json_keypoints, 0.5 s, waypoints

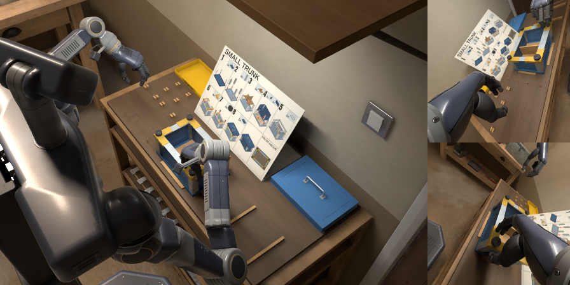R 388 48 138, 0 0 -100, 9 100 0, 51, tips 15 13 124, 24 79 125, 7 80 125, -10 40 66, -21 39 60. L 416 453 220, -1 -1 -100, -76 65 0, 34, tips 15 -22 124, 24 -72 126, 6 -71 125, -10 -40 66, -22 -39 60. Base. Camera -33 -646 1222, 38 53 -76, 81 -59 0
{"right": {"points": [388.4, 48.3, 258.3, 385.2, 12.7, 138.3, 391.5, 83.8, 138.3], "thumb": [15.3, 13.3, 124.3], "index": [23.6, 79.4, 125.4], "middle": [6.7, 79.7, 125.2], "ring": [-10.0, 39.9, 65.9], "little": [-21.1, 39.4, 59.6]}, "left": {"points": [416.8, 453.5, 339.7, 395.5, 470.5, 219.7, 436.8, 435.1, 219.7], "thumb": [15.2, -22.0, 124.2], "index": [23.8, -71.7, 125.5], "middle": [5.8, -71.1, 125.1], "ring": [-10.1, -39.9, 65.9], "little": [-21.6, -38.9, 59.6]}, "base": [0.0, 0.0, 0.000]}

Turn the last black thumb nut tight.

{"right": {"points": [388.3, 48.1, 258.3, 385.5, 20.7, 138.3, 391.1, 75.6, 138.4], "thumb": [15.5, 21.9, 124.3], "index": [23.6, 71.8, 125.4], "middle": [6.7, 71.9, 125.2], "ring": [-10.0, 40.0, 66.0], "little": [-21.5, 39.3, 59.0]}, "left": {"points": [417.2, 453.5, 339.2, 395.8, 470.6, 219.3, 437.3, 435.0, 219.2], "thumb": [15.7, -22.1, 124.1], "index": [23.8, -71.6, 125.5], "middle": [5.9, -70.7, 125.2], "ring": [-10.1, -39.5, 65.0], "little": [-21.4, -38.8, 59.6]}, "base": [0.5, -0.3, 0.000]}
